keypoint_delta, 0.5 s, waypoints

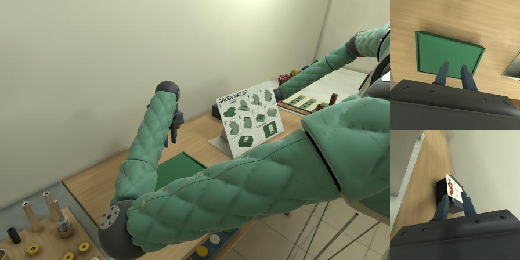R 312 671 1390, -97 21 -15, -24 -94 24, 30. L -88 571 827, 0 100 0, 72 0 70, 30. Base. Camera 770, 1 53 85, 100 -2 0

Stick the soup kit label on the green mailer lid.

R470520494501501499501501499 L499500500 B500500500
